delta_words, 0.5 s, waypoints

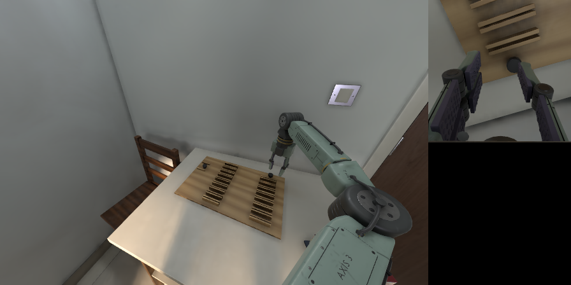R 304 457 537, -1 100 0, -72 -1 69, 42. Base. Camera 552, 0 50 86, 100 0 0

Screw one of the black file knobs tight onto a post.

R left 3 down 17 away 32 ccw 19
